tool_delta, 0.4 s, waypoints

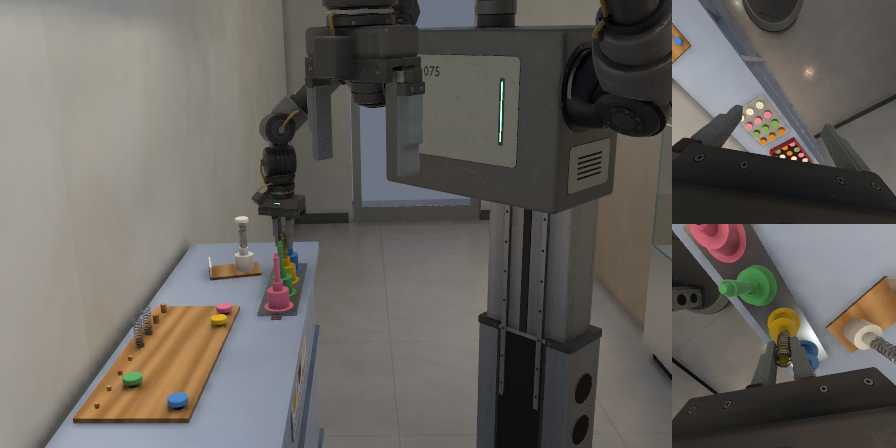R -148 547 1733, 0 100 0, -93 0 37, 19. L 22 132 694, 0 100 0, 66 0 -75, 110. Base. Camera 657, -1 28 96, 100 3 0

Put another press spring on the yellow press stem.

R500500506500500500494 L500501500 B500500500
